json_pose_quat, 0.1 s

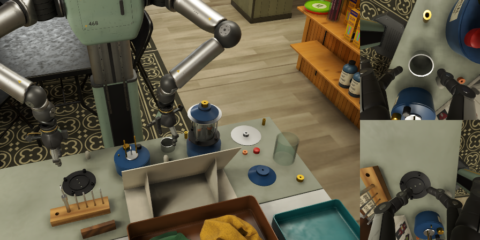R 406 -281 133, 0 0 -100, -100 7 0, 30, tips 0 -25 145, 23 103 129, 0 23 147, -23 102 129. L 332 169 66, -1 -2 -100, 91 42 -2, 75, tips 0 47 145, 23 -101 130, 0 -45 147, -23 -102 129. Base. Camera 1524 -75 1146, -75 19 -63, 26 96 -2
{"right": {"position": [0.406, -0.281, 0.133], "rotation": [0.001, 0.683, -0.730, -0.001], "gripper": 0.030, "thumb": [0.000, -0.025, 0.145], "index": [0.023, 0.103, 0.129], "middle": [0.000, 0.023, 0.147], "ring": [-0.023, 0.102, 0.129]}, "left": {"position": [0.332, 0.169, 0.066], "rotation": [0.001, -0.538, -0.843, 0.011], "gripper": 0.075, "thumb": [0.000, 0.047, 0.145], "index": [0.023, -0.101, 0.130], "middle": [0.000, -0.045, 0.147], "ring": [-0.023, -0.102, 0.129]}, "base": [0.000, 0.000, 0.000]}

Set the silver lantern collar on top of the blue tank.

{"right": {"gripper": 0.031, "thumb": [0.000, -0.025, 0.144], "index": [0.023, 0.102, 0.130], "ring": [-0.023, 0.102, 0.130]}, "left": {"position": [0.332, 0.169, 0.062], "index": [0.023, -0.103, 0.129], "middle": [0.000, -0.046, 0.147], "ring": [-0.023, -0.103, 0.130]}}
